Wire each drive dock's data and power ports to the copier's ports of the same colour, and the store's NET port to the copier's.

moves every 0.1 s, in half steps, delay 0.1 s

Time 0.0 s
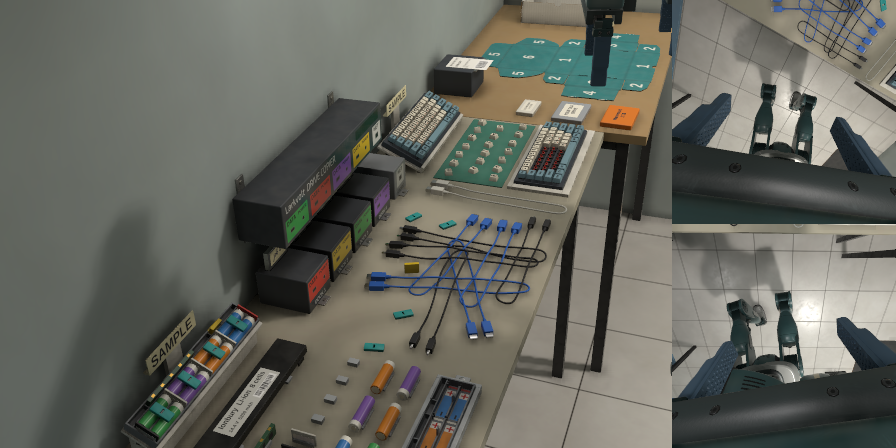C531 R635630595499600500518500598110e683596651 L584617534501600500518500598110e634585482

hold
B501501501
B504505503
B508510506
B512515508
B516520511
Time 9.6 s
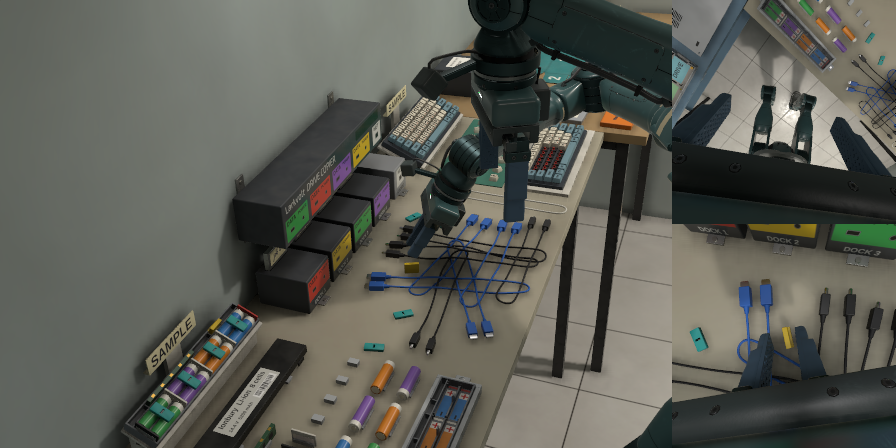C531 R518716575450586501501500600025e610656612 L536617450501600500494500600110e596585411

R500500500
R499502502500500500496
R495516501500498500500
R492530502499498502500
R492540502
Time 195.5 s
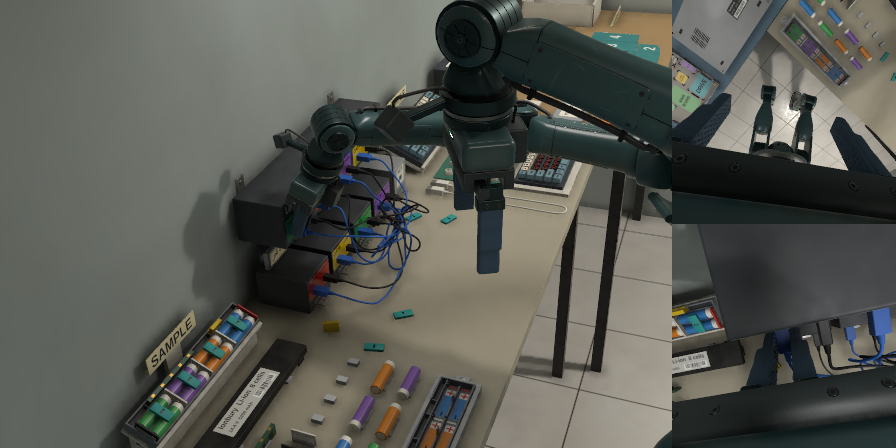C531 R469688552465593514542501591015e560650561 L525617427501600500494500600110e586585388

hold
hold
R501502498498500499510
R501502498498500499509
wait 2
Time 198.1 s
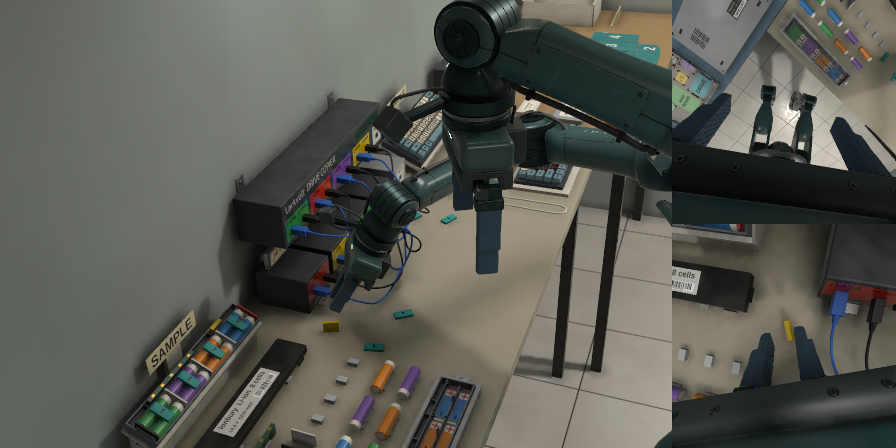C531 R482714533449586500502501600024e573663573 L525617427501600500494500600110e586585389

hold
hold
hold
R489518503
R482536503
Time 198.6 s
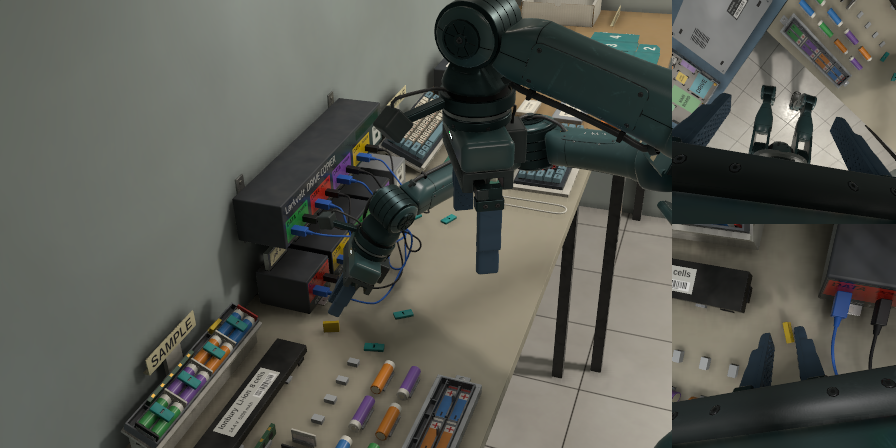C531 R481716533449586500501501600024e573664573 L525617427501600500494500600110e586585389

R485544502
R488536500502500501500
R493532500
R496528500
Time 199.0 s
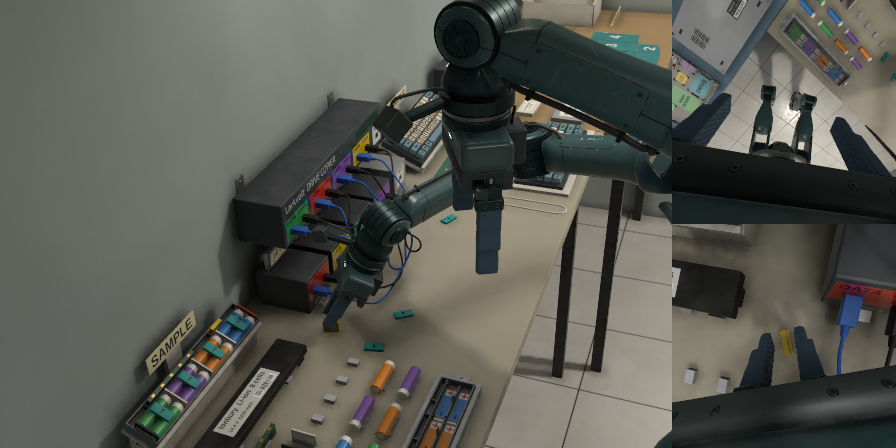C531 R478723534449586500501501600024e571667571 L525617427501600500494500600110e586585389

R497518501
hold
hold
hold
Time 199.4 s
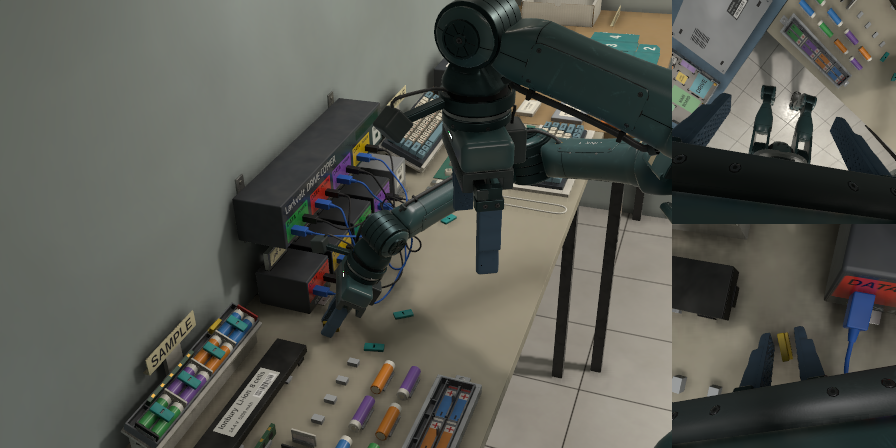C531 R477727534449586500501500600024e571668570 L525617427501600500494500600110e586585389

R502500501500500500496
hold
R500500500500500500496
hold
R500500500500500500496
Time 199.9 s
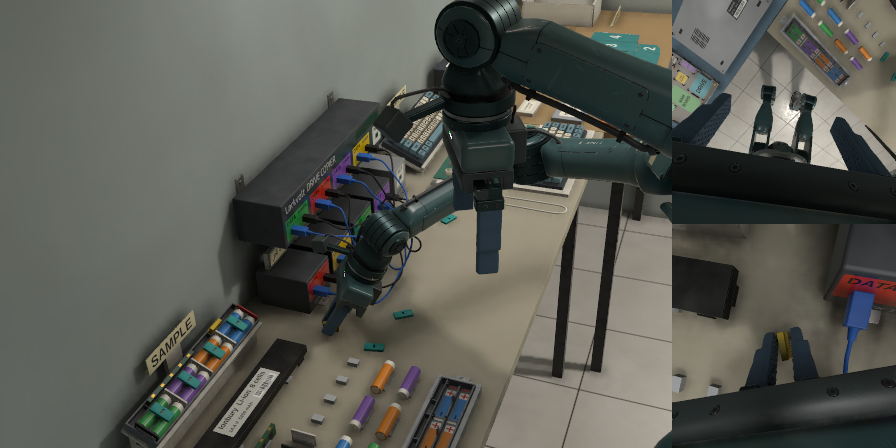C531 R477727534449586500501500600016e571668570 L525617427501600500494500600110e586585389

hold
R500500500500500500497
hold
R500500500500500500497
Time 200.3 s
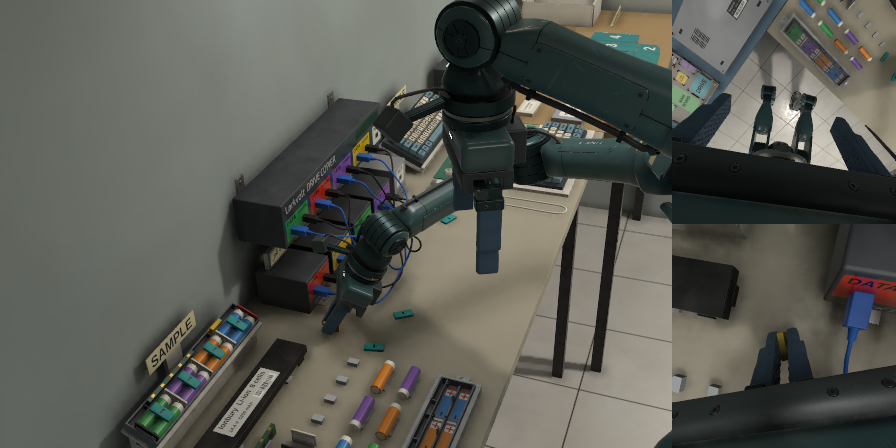C531 R477727534449586500501500600009e571668570 L525617427501600500494500600110e586585389

hold
hold
hold
R507482500
R518464497
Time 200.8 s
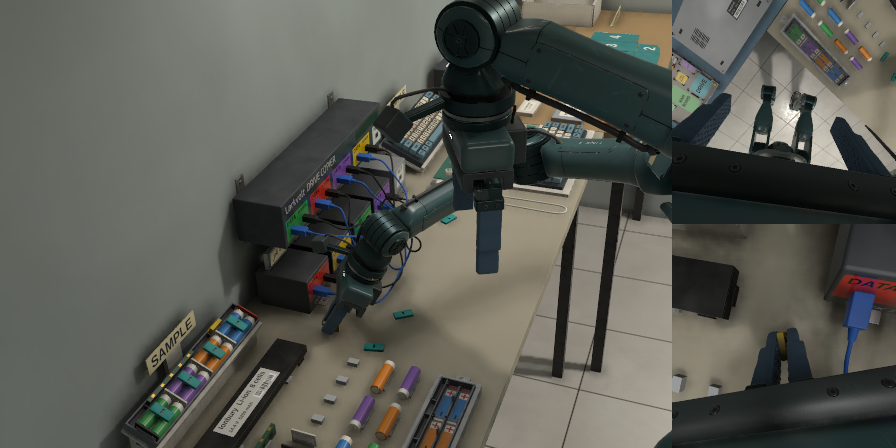C531 R478727534449586500501500600009e571668570 L525617427501600500494500600110e586585389

R546458497
R575470498
R595478505e561478550
R598484514e566474549
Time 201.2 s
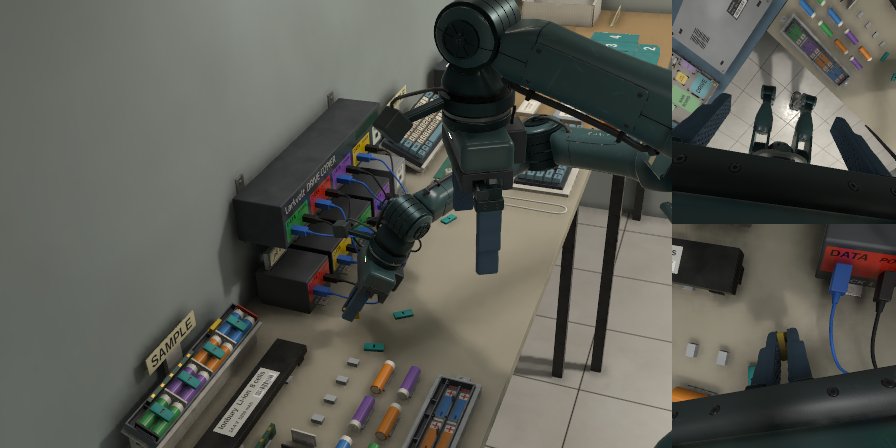C531 R489719533449586501501500600009e577665576 L525617427501600500494500600110e586585389

R598492531e577470551
R593496546
R587500557
R583502564
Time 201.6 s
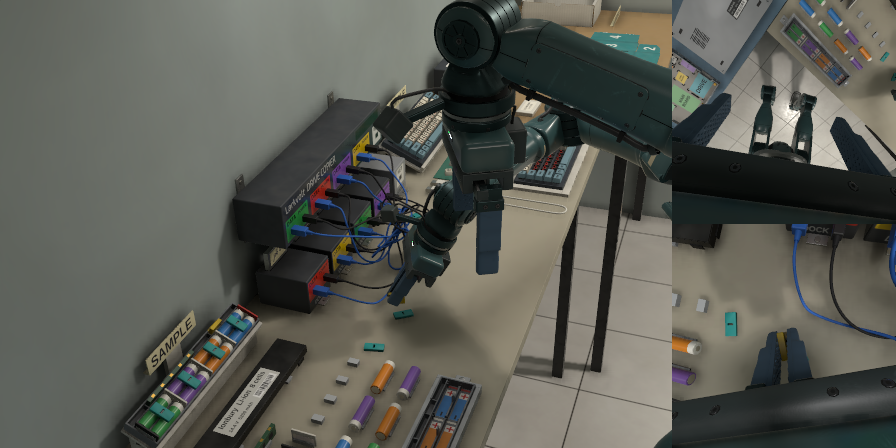C531 R509717541448586501501500600009e593659586 L525617427501600500494500600110e586585388

R572504571498500499500
R564506580
R552510589
R540512594
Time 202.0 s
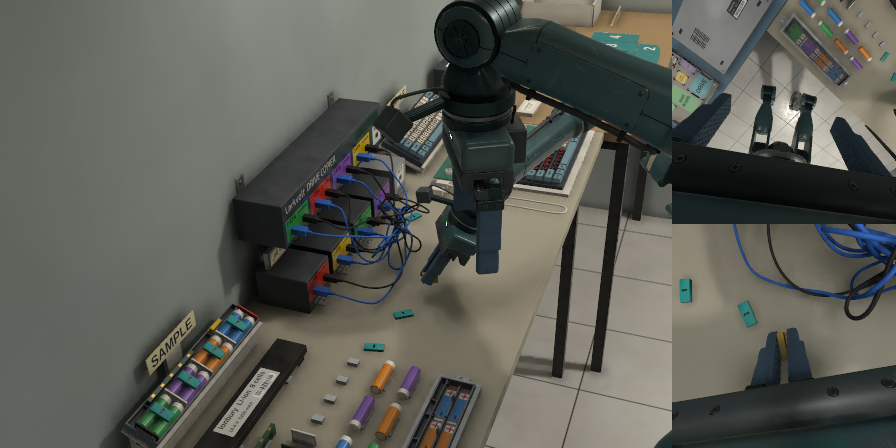C531 R524718556449586500501501600009e612651592 L525617427501600500494500600110e586585388

R527512591
R520512580
R514510562
R510506538
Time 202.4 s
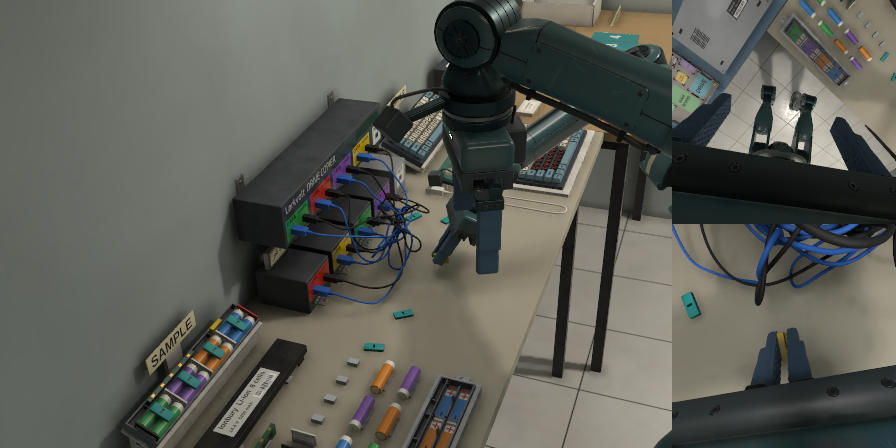C531 R530721574449586500501501600009e624644593 L525617427501600500494500600110e586585388

R503502518
hold
hold
R500500500
R497502501
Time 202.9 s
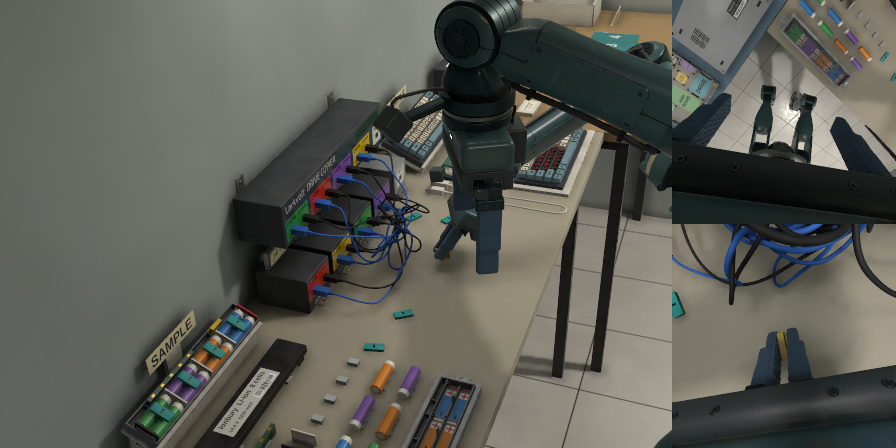C531 R531722578449586500501500600009e626642592 L525617427501600500494500600110e586585388

R485510502
R470518503
R467520504
R474518501
